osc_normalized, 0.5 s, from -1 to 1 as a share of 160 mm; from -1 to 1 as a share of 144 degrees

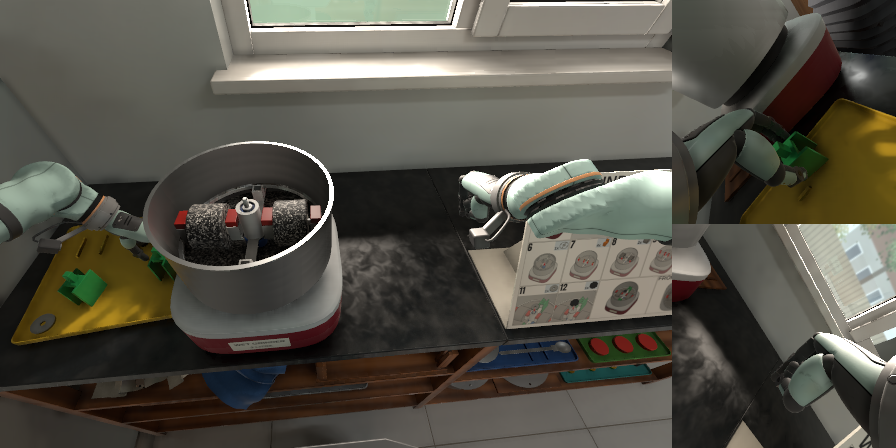R 491 -267 198, 23 -13 -96, 96 16 21, 0, tips 18 36 68, 15 37 103, 5 36 63. L 532 323 64, 0 0 -100, 2 100 0, 43, tips 13 -11 104, 18 -67 105, 3 -67 105. Base. Camera 155 -7 565, 66 -7 -75, -8 -100 1

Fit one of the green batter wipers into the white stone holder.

[0.000, 0.000, 0.000, 0.000, 0.000, 0.000, 1.00, 0.000, 0.000, 0.000, 0.000, 0.000, 0.000, 0.000, 0.000, 0.000, 0.002, -0.001, -0.007, 0.000, 0.000, 0.000, 0.27, 0.000, -0.036, 0.000, 0.000, 0.049, 0.000, 0.000, 0.045, 0.000, 0.000, 0.000, 0.000]
